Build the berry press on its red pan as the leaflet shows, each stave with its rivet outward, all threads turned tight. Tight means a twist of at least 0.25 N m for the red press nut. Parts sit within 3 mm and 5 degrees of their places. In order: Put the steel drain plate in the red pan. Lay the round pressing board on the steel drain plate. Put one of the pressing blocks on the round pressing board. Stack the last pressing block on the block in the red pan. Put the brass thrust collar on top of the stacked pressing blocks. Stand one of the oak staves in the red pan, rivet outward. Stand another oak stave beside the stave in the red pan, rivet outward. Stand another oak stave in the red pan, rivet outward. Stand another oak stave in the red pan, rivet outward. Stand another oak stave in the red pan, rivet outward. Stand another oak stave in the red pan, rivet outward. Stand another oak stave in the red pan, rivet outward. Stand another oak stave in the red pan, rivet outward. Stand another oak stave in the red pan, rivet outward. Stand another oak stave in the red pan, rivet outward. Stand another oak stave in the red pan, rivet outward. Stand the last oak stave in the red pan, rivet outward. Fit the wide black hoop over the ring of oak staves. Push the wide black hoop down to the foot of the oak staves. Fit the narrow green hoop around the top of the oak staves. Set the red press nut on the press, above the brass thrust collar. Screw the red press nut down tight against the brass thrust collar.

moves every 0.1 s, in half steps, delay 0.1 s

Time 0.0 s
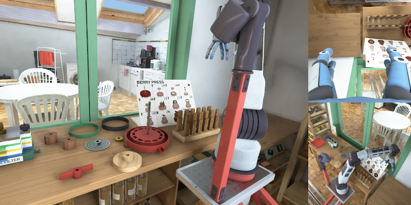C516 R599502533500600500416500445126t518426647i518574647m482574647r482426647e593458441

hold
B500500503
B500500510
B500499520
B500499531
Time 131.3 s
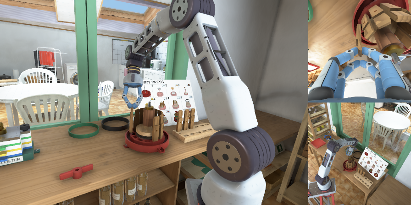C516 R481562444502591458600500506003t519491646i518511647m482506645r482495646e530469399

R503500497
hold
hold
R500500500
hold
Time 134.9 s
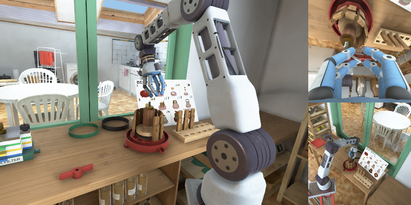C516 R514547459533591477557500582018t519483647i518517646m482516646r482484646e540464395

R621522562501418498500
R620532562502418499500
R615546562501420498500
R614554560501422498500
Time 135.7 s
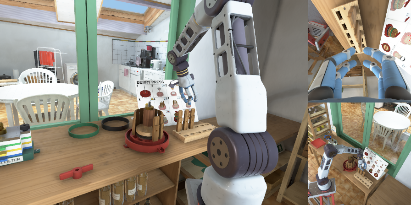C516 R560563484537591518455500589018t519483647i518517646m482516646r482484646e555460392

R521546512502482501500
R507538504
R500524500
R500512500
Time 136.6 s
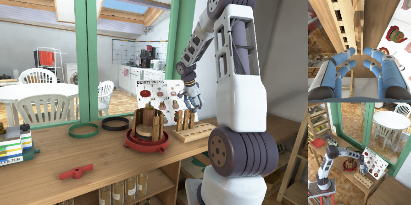C516 R564572487535591523445499584018t519483647i518517646m482516646r482484646e556461395

R500502500t500505500i500496500m500496501
Rt500504500i500495500r500504500
Rt500504500i500495500m500496500r500504500
Rt500505500i500495500m500494500r500504500
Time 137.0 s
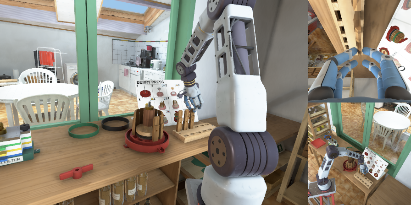C516 R564572487535591523445499584008t519489646i518513646m482513647r482488646e556461395

Rt500499500i500499500r500504500
Rt500499500i500500499m500495500r500505500
Ri500500499m500495499
R500498500t500502499i500498499m500498499r500501499
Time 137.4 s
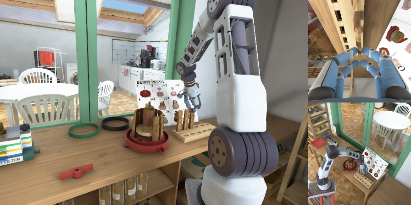C516 R564572487535591523445499584008t519488647i518512647m482507647r482492647e556461395

R500484500t500506497i500490497m500492496r500507496
R501466498t500511495i500484493m500486492r500513493
R507448492500502500500t500513495i500481492m500483491r500517492
R511444478500504500500t500513495r500516492
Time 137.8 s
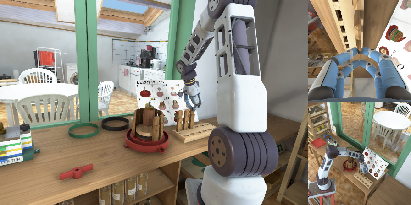C516 R564568486535591523445499584004t519490646i518510646m482505645r482494645e556460392

R508460457500512500500
R493484438500520500500
R458498430498532499500
R425500428498542499500
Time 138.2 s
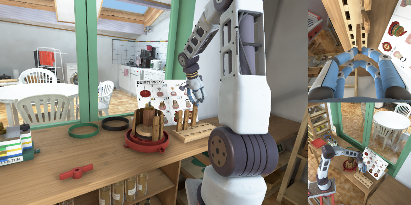C516 R564561477537591520454499589003t519491646i518510646m482505645r482494645e556457383

R404500422498548499500
R400500413500552500500
R404502406500552500500
R408502401500554500500
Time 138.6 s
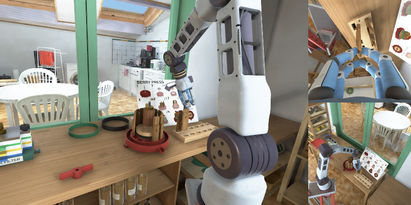C516 R548561462541591508482499598003t519491646i518510646m482505645r482494645e552457381

R411500397498554501500
R411500397498554501500
R413500398499552502500
R411502399499552502500
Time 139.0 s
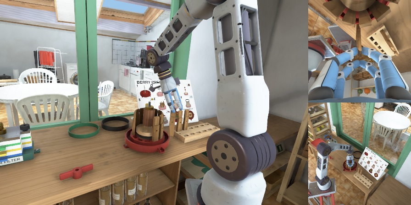C516 R528561439541591491523499597003t519491646i518510646m482505645r482494645e547456376

R403500410498554501500
R391502429498556501500
R380500463498556501500
R374500497499554502500
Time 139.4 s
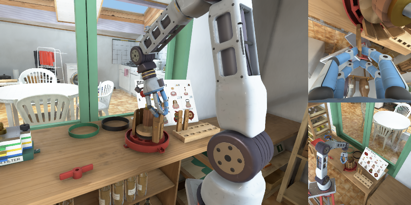C516 R508561421535591477557499582003t519491646i518510646m482505645r482494645e540458377

R390504541499550502500
R418506568499546502500
R455506570498532501500
R482502549499518502500
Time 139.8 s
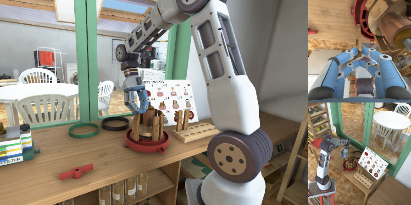C516 R488562430525591466581500559003t519491646i518510646m482505645r482494645e529465390

R497502526
R500502515500504500500
hold
hold
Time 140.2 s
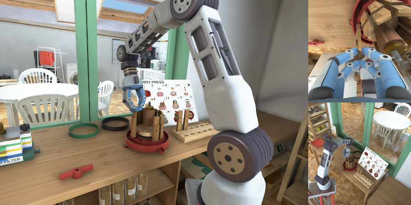C516 R486562435523590464584500554003t519491646i518510646m482505645r482494645e528466392

hold
hold
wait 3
R509498505501498502500
R516498509503498503500
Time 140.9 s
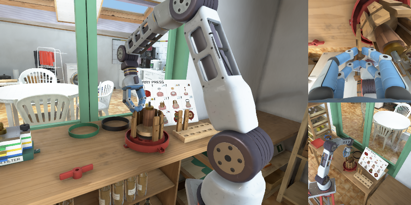C516 R486562435523591464584500555003t519491646i518510646m482505645r482494645e529466392

R515502506
R506512502
R500518500
R500522500
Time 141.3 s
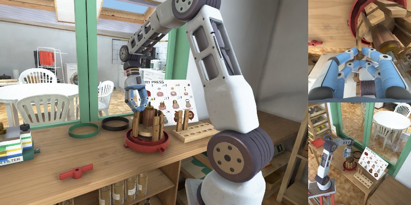C516 R489564436522591466583500555003t519491646i518510646m482505645r482494645e530466392

R500516500
R500510500
hold
hold
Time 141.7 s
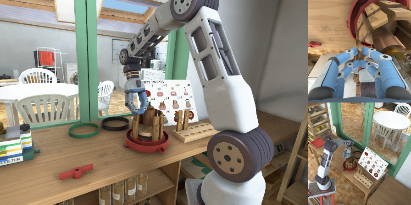C516 R489566436522591466583500555003t519491646i518510646m482505645r482494645e529466393

hold
R500508500t500509496i500486494m500488494r500512495
R500518500t500503499i500495498m500496498r500504498
R500518500t500499500i500501500m500501500r500499500
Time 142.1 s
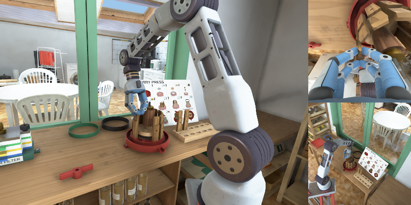C516 R489568436522591466583500555004t519490647i518510646m482505645r482494645e529467393

R500512500
R498506499t500499500i500501500r500499500
Rm500501500
Rt500497500i500503500m500503500r500498500
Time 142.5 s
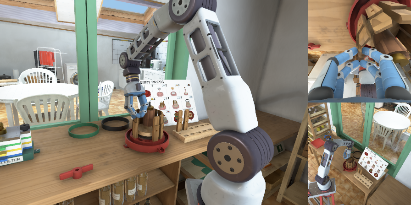C516 R488570436522591466583500555008t519488647i518512647m482507646r482492646e528467394

R500496500500498500500t500494499i500506499m500508500r500493500
R500482500500494500500t500495500i500505500m500508501r500492501
R502460501500486500500m500507501
R508426507500472500500
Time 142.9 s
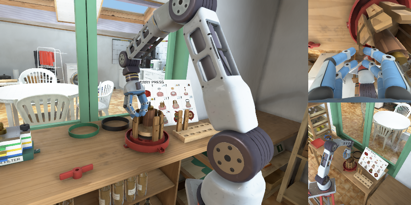C516 R489566436524591467581500559018t519483647i518517646m482515646r482485646e529466393

R521398514500458500500r500498500
R546392530500446500500i500499500
R568404545501440498500
R591432560499438498500
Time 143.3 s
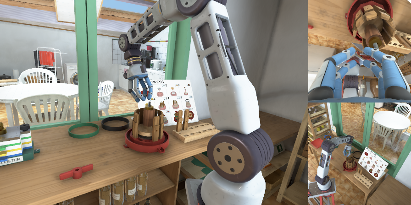C516 R497546442533592477555500583018t519483647i518517647m482516647r482483646e535462386

R604458565499438498500
R610486572499438498500
R612504572501436498500
R610528572501436498500
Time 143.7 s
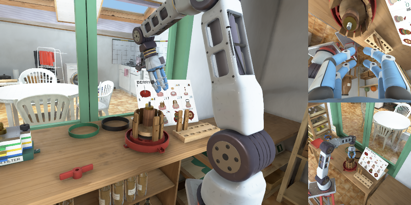C516 R519541456540591493515501599017t519483647i518517647m482516647r482483646e543459384

R607546568501438498500
R601564567501440498500
R596574563502442501500
R591580560502444501500
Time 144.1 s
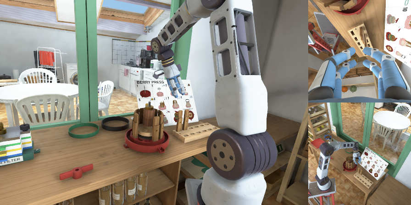C516 R540552471540591510473501596017t519483647i518517647m482517647r482483646e549458384

R584578556502448501500
R565572542502460501500
R542562527502474501500
R519550512
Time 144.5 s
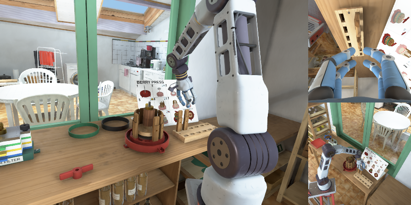C516 R554566480535591522447500585017t519483647i518517647m482517647r482483646e553459389

R505538504500496500500
R500524500
R498512499
hold
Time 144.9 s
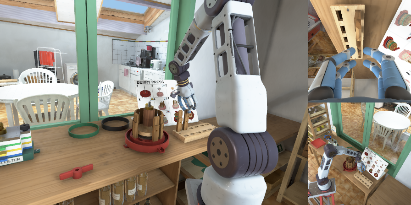C516 R555572480535591522445500584017t519483647i518517647m482517647r482483646e553460391

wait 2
R500502500t500502500i500498500m500498500r500501500
Rt500506500i500495500m500495500r500504500
Rm500495500
Rt500506500i500495500m500495500r500505500
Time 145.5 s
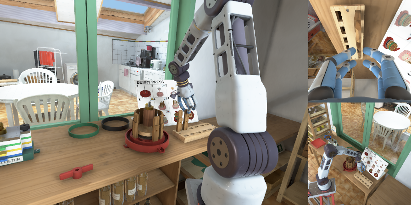C516 R554572480535591523446500584011t519487647i518514647m482514647r482485646e552460392

Rt500506500i500495500m500495500r500505500
Rt500501500i500499500m500495500r500505500
Rm500495500r500505500
Rm500495500r500505500
